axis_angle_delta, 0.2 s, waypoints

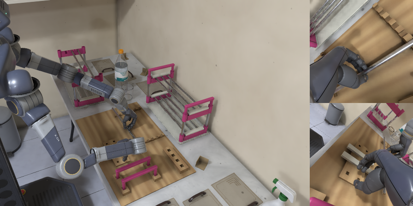R 446 -270 792, 0 11 -99, -1 99 11, 27, tips 15 26 124, 23 68 125, 6 68 125, -10 40 66, -22 40 59. L 575 -61 769, -28 0 -96, -96 0 28, 9, tips 15 -33 125, 24 -57 126, 6 -56 126, -10 -40 59, -21 -40 54. Base. Camera 58 -1143 1868, 43 67 -61, 86 -50 6

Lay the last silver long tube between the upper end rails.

right position: 0.0 0.0 0.0; gripper: 2.7; thumb: 0.0 -0.1 0.0; index: 0.0 0.1 0.0; ring: 0.0 0.0 0.0; little: 0.0 0.0 0.0
left position: -0.1 0.6 3.6; rotation: -0.14 -0.99 -0.02 0.3; gripper: 0.0; thumb: 0.1 -1.0 -0.3; index: -0.1 0.4 -0.1; middle: 0.0 0.6 -0.2; ring: 0.0 0.0 -0.1; little: 0.0 -0.1 -0.1
base: 0.0 0.0 0.0
